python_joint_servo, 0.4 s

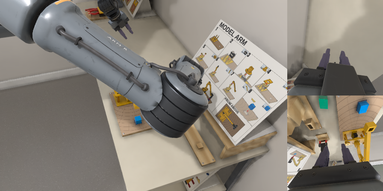R joints 57 41 -95 95 -37 0 42, 416 -62 151, -1 61 -80, -100 -1 0, 41. L joints 66 79 -117 115 -13 -35 25, 389 401 160, 48 3 -88, -85 -21 -47, 34. Torso joints 595. Base. Camera 140 -680 793, 21 67 -71, 95 -30 1
right.servo_j([0.996, 0.714, -1.661, 1.656, -0.645, 0.007, 0.735])
right.gripper.move(0.041)
left.servo_j([1.148, 1.374, -2.045, 2.009, -0.226, -0.618, 0.432])
left.gripper.move(0.034)
torso.move(0.595)
base.move(0.000, 0.000, 0.000)

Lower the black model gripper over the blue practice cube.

right.servo_j([1.059, 0.472, -1.637, 1.382, -0.692, 0.094, 0.765])
left.servo_j([1.147, 1.374, -2.045, 2.008, -0.226, -0.617, 0.432])
